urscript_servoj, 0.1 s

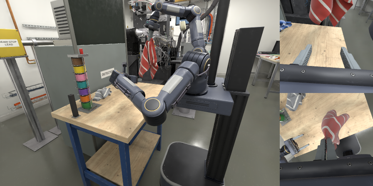R joints 16 16 58 87 -31 84 65, 430 -100 1261, 21 13 -97, -37 -91 -21, 2. L joints 70 98 94 101 -50 70 -66, 442 134 998, 0 -95 -31, -100 0 1, 68. Torso joints 588. Base. Camera 20 907 1247, 42 -83 -37, -90 -44 -3
servoj([0.2759, 0.2808, 1.0065, 1.5180, -0.5382, 1.4577, 1.1330]) # right
rq_move(249) # right
servoj([1.2297, 1.7023, 1.6344, 1.7640, -0.8767, 1.2247, -1.1559]) # left
rq_move(97) # left
set_torso([0.588])
set_base([0.000, 0.000, 0.0000])

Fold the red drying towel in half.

servoj([0.2435, 0.2640, 0.9727, 1.5170, -0.5405, 1.4474, 1.2807]) # right
rq_move(245) # right
servoj([1.2349, 1.7250, 1.6331, 1.7596, -0.8677, 1.2219, -1.1750]) # left
rq_move(108) # left
